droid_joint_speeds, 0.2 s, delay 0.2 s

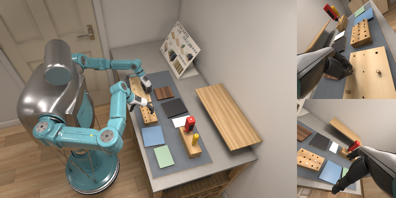R joints 104 16 -89 111 -118 94 -86, 462 1 257, 0 0 -100, 100 0 0, 96, tips 15 -12 123, 21 106 124, 4 106 125. L joints 17 45 -8 103 61 -70 -23, 475 328 52, 1 1 -100, -80 61 0, 0, tips 15 -38 124, 24 -52 126, 7 -53 125. Torso joints 324. Base. Camera 529 -694 1219, -2 63 -78, 100 4 0

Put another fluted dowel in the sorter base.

[0.00, 0.00, 0.00, 0.00, 0.00, 0.00, 0.00, 0.00, 0.000, 0.000, 0.000, 0.000, 0.000, 0.000, 0.000, 0.000, 0.000, 0.00, 0.00, 0.00, 0.00, 0.00, 0.00, 0.00, 0.85, 0.000, 0.005, 0.000, 0.000, -0.009, -0.003, 0.000, -0.008, 0.000, 0.000, 0.000, 0.000, 0.00]
